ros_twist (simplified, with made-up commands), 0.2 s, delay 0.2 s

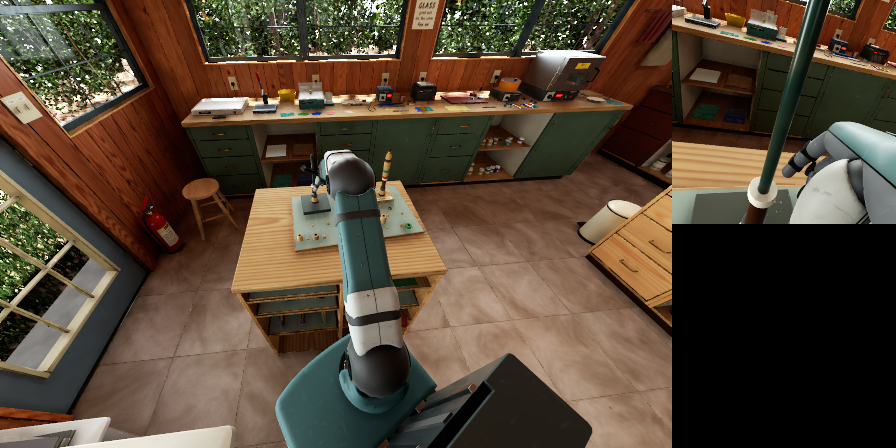R 746 -271 116, 36 25 -90, 59 -81 0, 53, tips 15 -1 125, 15 91 126, 6 44 74. Base. Camera 8 128 723, 58 -39 -71, -56 -83 0

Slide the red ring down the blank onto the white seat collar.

twist: {linear: {x: -0.147, y: -0.189, z: -0.027}, angular: {x: -0.06, y: 0.10, z: -0.21}}
gripper: {position: 0.028}
thumb: {thumb_x: 0.000, thumb_y: 0.039, thumb_z: 0.001}
index: {index_x: 0.000, index_y: -0.034, index_z: 0.000}
middle: {middle_x: 0.000, middle_y: 0.000, middle_z: 0.000}
cmd_vel: {linear: {x: 0.000, y: 0.000}, angular: {z: 0.00}}
